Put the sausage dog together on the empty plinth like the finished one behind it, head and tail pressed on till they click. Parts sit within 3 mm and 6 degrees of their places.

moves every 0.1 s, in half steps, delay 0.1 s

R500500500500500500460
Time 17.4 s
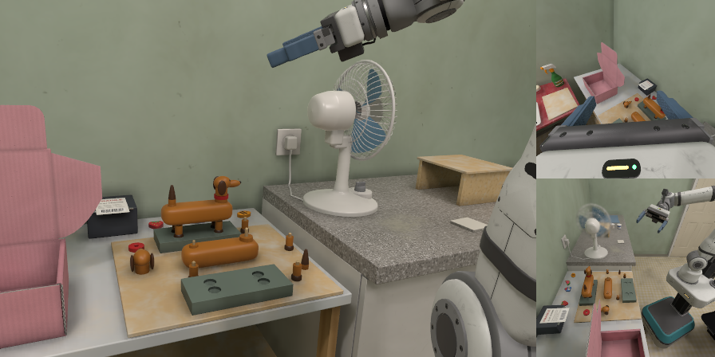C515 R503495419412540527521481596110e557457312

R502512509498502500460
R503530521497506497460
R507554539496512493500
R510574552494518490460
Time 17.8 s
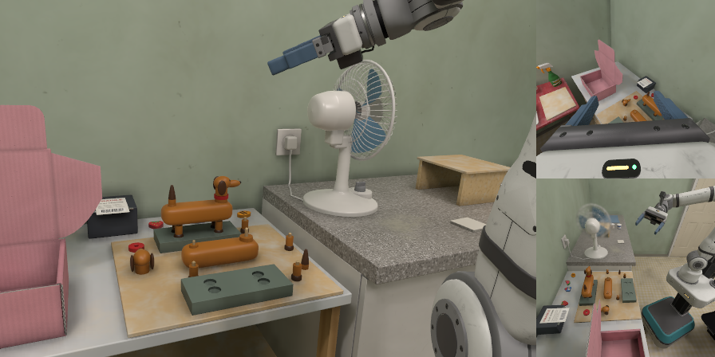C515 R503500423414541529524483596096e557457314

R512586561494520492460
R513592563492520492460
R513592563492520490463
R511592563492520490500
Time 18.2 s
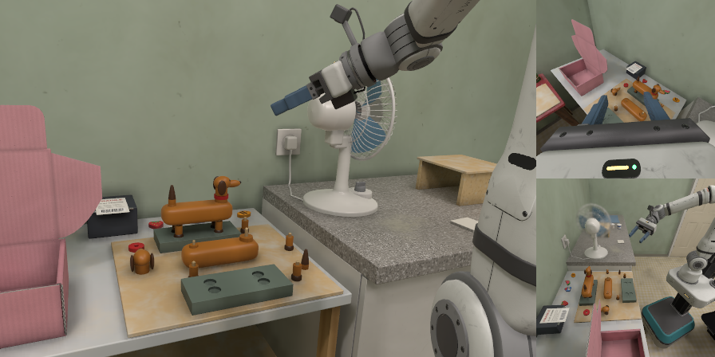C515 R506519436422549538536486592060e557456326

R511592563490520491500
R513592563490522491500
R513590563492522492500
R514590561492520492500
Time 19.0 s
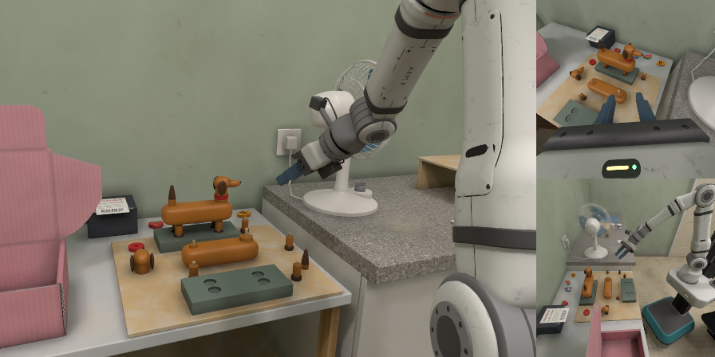C515 R511559464442564551561493579036e553461362

R514590561489520493500
R514590559489520495500
R513588557489518495500
R513584557491518496500
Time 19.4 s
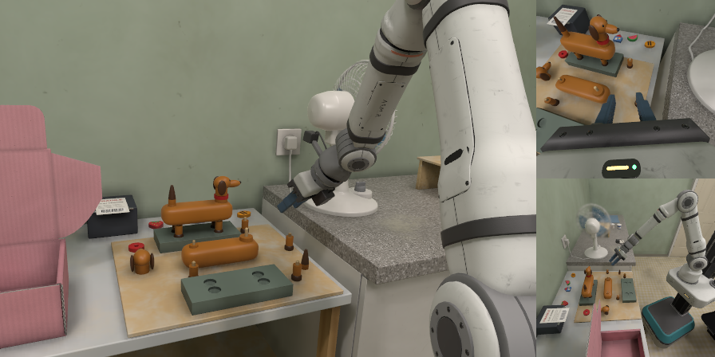C515 R514580477452571552572497569036e551470381

R509570547493516496500
R506550532495510497500
R504526517496506499500
R504508507
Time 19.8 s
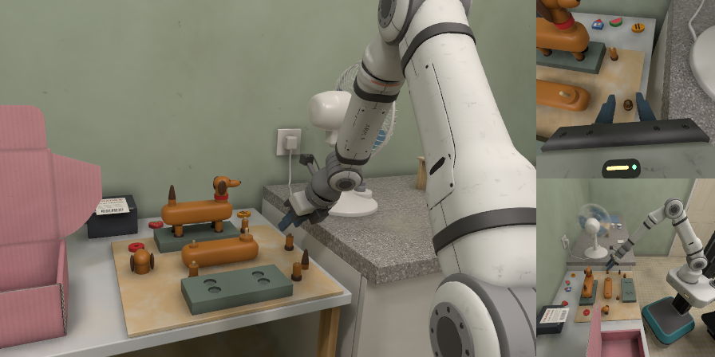C515 R516593486459575552578499562036e548479394

R502500500
hold
hold
hold
R500512500
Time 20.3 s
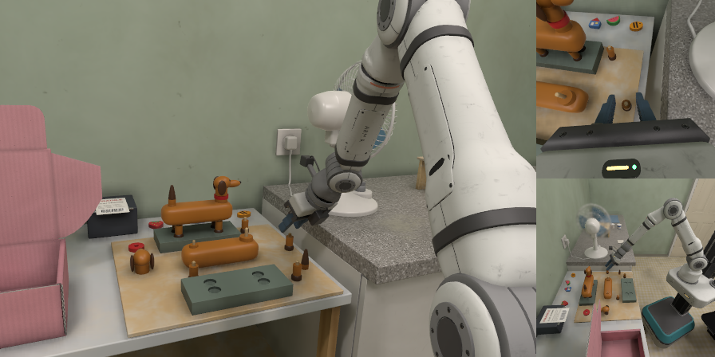C515 R516594487459575552579500562036e548480395

R498524501
R498532501
R500530500
R500526498
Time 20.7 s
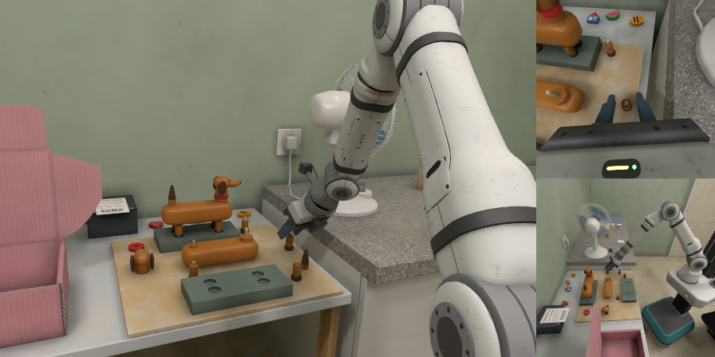C515 R516599487459575552579500562036e548483398

R500518500500500500464
R500512500
hold
R500502500
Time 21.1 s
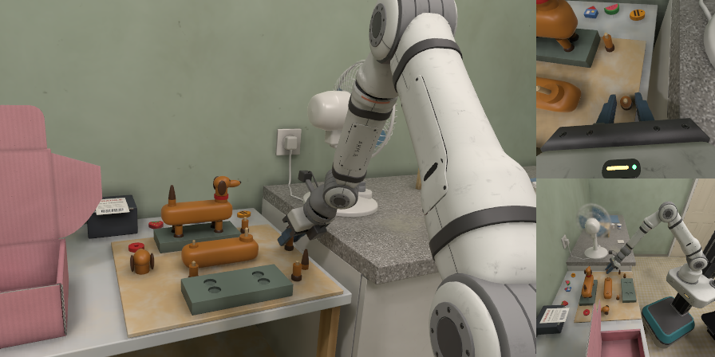C515 R516603487459575552579500562028e547485401

R500500500
hold
hold
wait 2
R499478496
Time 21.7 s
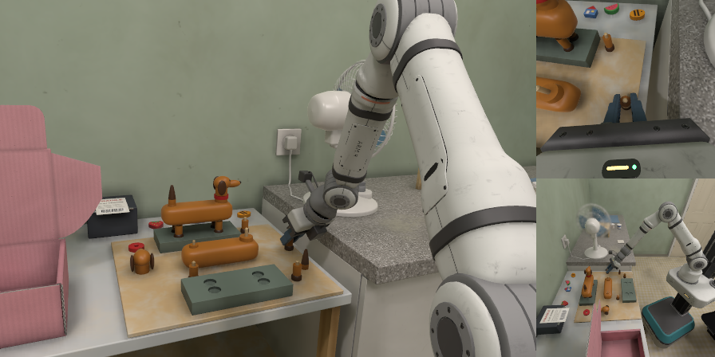C515 R516603487459575552579500562017e547485401

R495458486
R484450457500498500500
R472458429
R464472411
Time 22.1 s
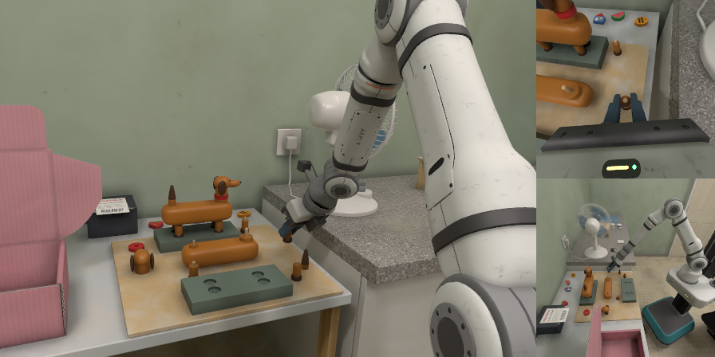C515 R514595480459575552578500562017e547480395

R460486402500498500500
R459498399
R458502401
R461506406498498500500
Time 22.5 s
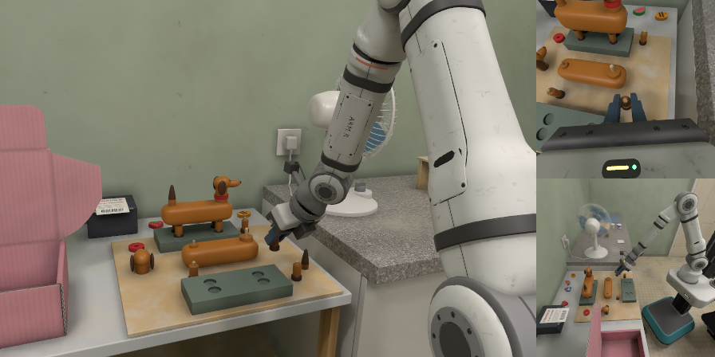C515 R505592459459575552578499563017e543471382

R466508413
R474512436500498500500
R485514461
R492510484
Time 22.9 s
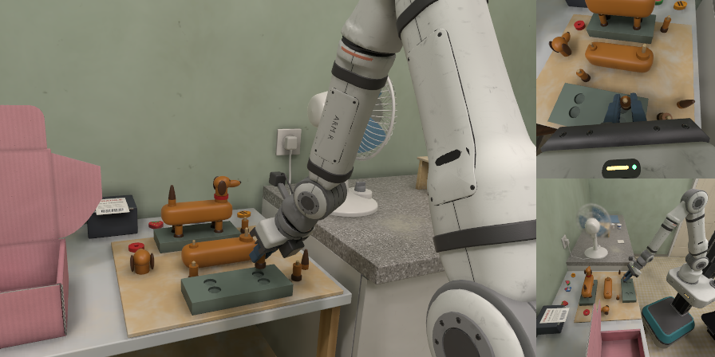C515 R498594443458575551577499564017e539467374

hold
R500500498
hold
hold
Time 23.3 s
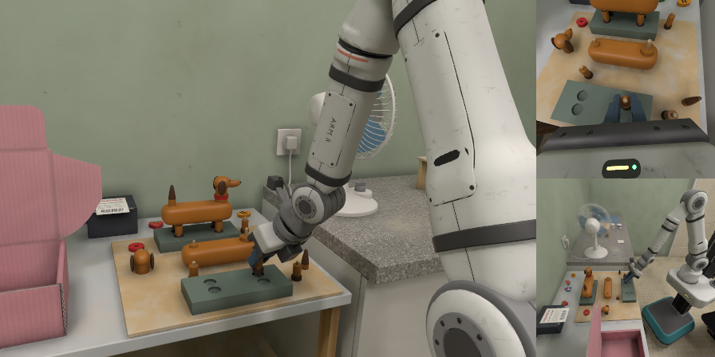C515 R498595441458575551577499564017e538468374

R501502502
R501508502
R500512500
R500510500
R500508500
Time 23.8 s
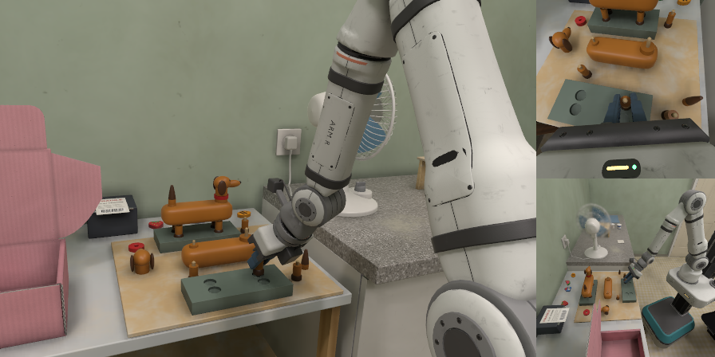C515 R498597442458575551577500564017e538469376

R500508500
hold
hold
R500500500500500500512
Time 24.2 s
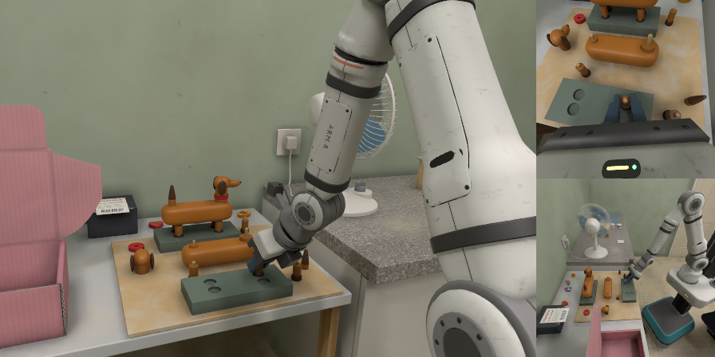C515 R498598442458575551577499564017e537469377

R500496500
R504478501
R509458504500500500516
R530454512497504497500
R554464522495506497500
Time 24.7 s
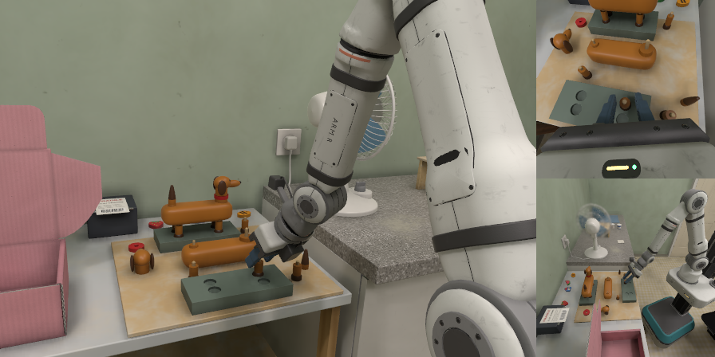C515 R499594442458575551577499564037e539467373

R575486531493508496500
R582508535493508494500
R561524527495506495500
R535526515497504497500
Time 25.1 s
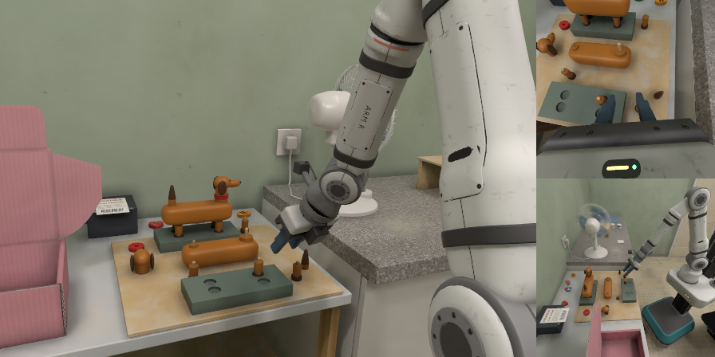C515 R513590448463579550580500560037e547465371

R515516506
hold
R500500500
hold
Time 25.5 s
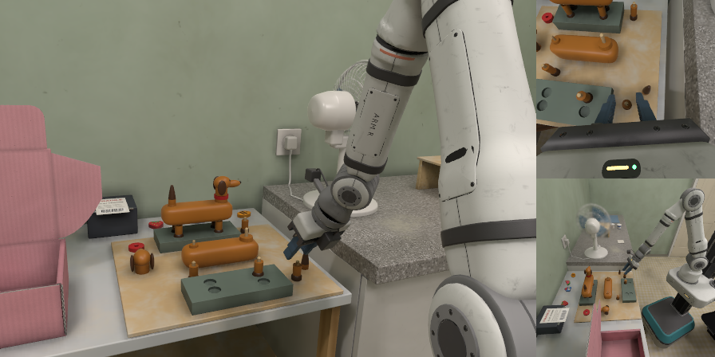C515 R518594450465580549581500558037e548467375

R500502500
R500512500
R500524500
R500532500
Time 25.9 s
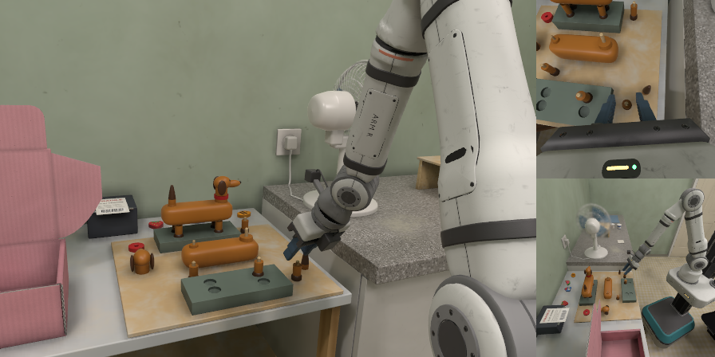C515 R518595450465580549581500558037e548467376

R500532500
R500528500
R500520500500502500464
R500512500
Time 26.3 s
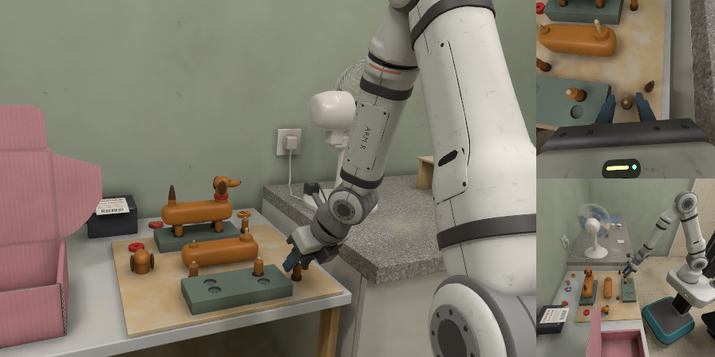C515 R518602450465580549581500558037e546471382

R500506500
hold
hold
hold
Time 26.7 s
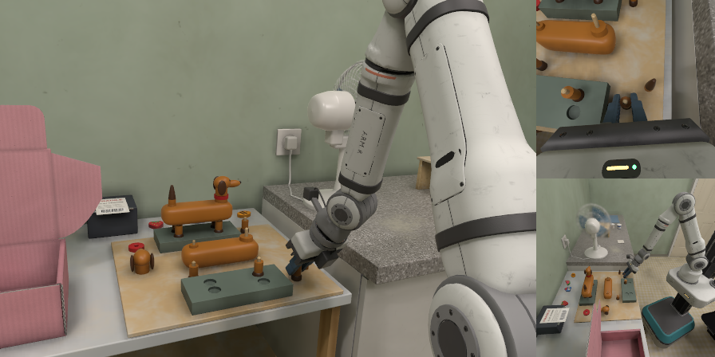C515 R518604450465580549582500557018e546472384

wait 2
R500482498
R497464495
R483450486500498500500
R469448474500496500500
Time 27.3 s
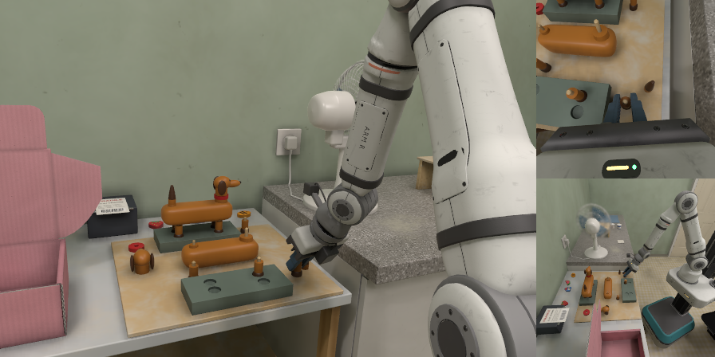C515 R518600450465580549582500557017e546470380

R452458459500494500500
R441474446500492500500
R441494448500490500500
R449510457500492502500
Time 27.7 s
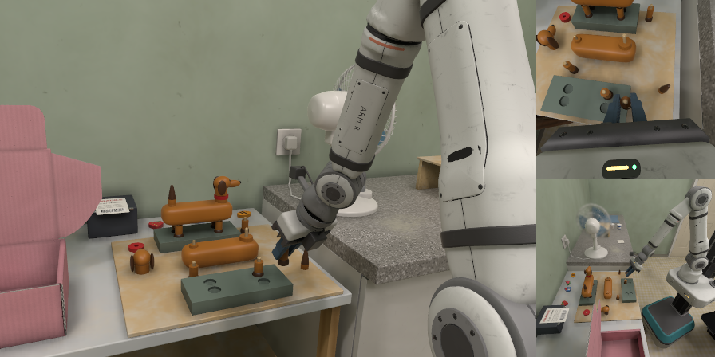C515 R508591441464580548579499561017e544464368

R467522473500496502500
R487526486500498500500
R497518497
hold
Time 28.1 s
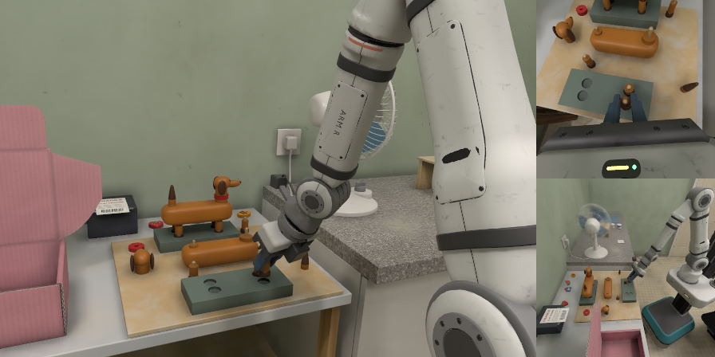C515 R501595435462580547577500564017e540465369

hold
hold
R500504500
R500508500
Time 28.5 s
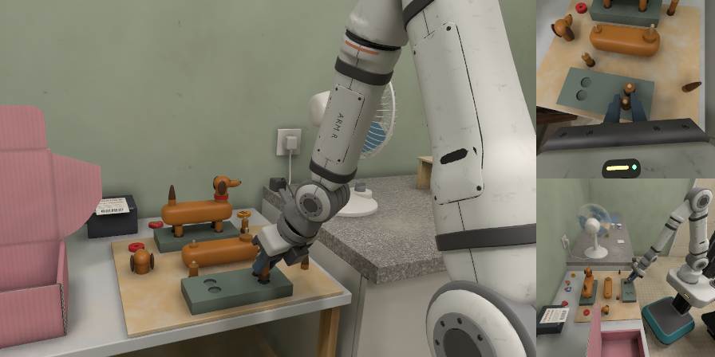C515 R501596435462580547577500564017e540465370

R500512500
R500512500
R500510500502500500500
R500506500
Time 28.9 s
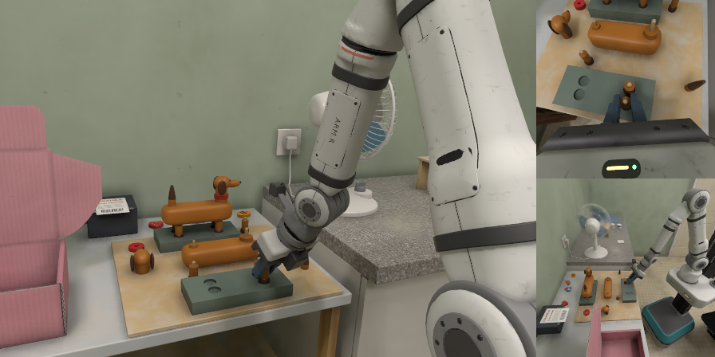C515 R501598435462580547577500564017e539467372

hold
hold
R500500500500500500511
R500496500
R501478502
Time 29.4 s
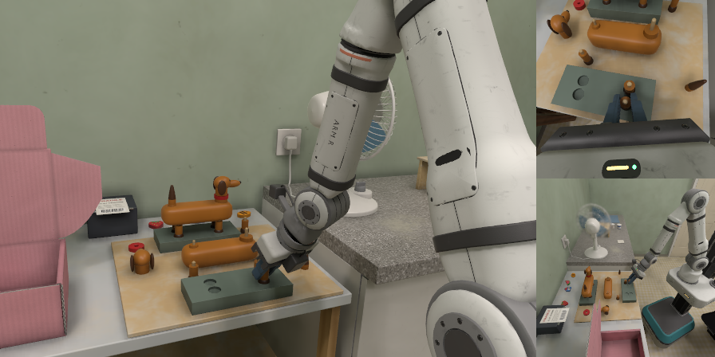C515 R501599435461579547577499564020e538467373

R502458507
R504444524501498502500
R509442547
R516460576502498500500
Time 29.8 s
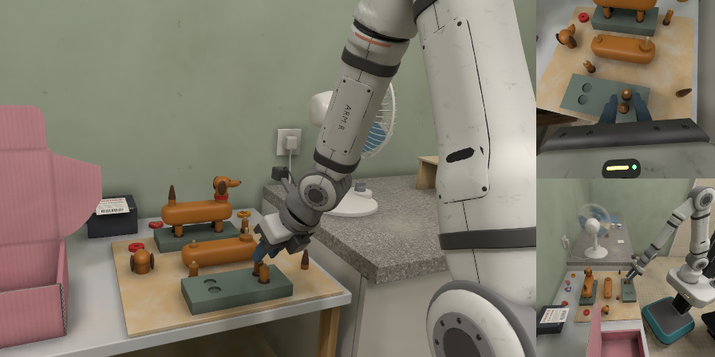C515 R501589439460579547576500565028e542464367

R518480593503498503500
R516500603503496503500
R510510603503496503500
R500514603505496503500
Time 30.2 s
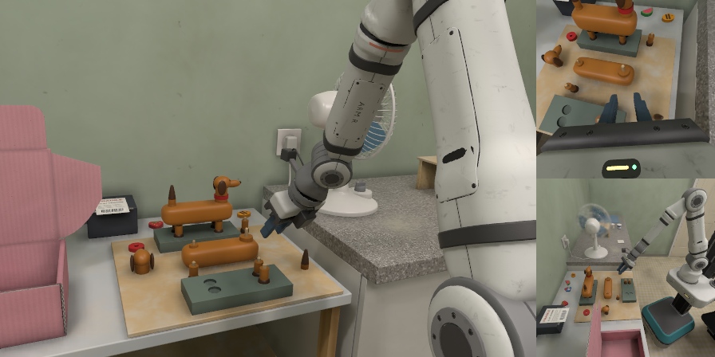C515 R505586459458577548575500566028e544467374

R487514604505496503500
R475514601505498505500
R467514599505498505500
R462514598503496503500
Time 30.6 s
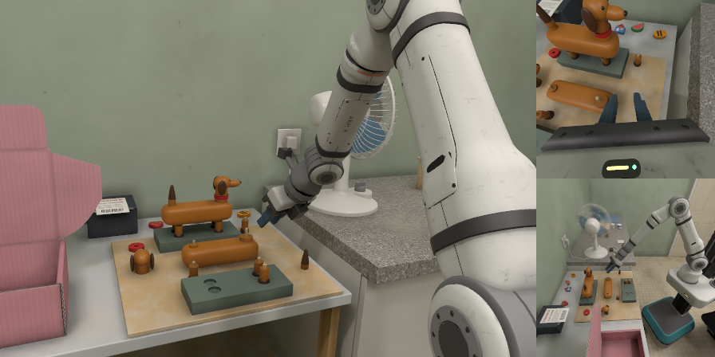C515 R501589482454574549573500568028e543476389

R456514594503496503500
R451514589505498503500
R451512581505498503500
R460508562503498503500
